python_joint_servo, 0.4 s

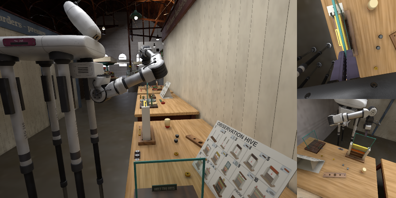R joints 13 108 -60 108 -65 101 14, 521 320 483, 1 18 -98, 100 0 1, 4. Torso joints 673. Base. Camera 485 -910 560, 4 98 -19, 100 -4 -3
arm.servo_j([0.233, 1.884, -1.052, 1.891, -1.135, 1.755, 0.241])
arm.gripper.move(0.004)
torso.move(0.673)
base.move(0.000, 0.000, 0.000)

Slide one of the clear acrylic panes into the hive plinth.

arm.servo_j([0.270, 1.780, -1.180, 2.038, -1.253, 1.642, 0.270])
arm.gripper.move(0.001)
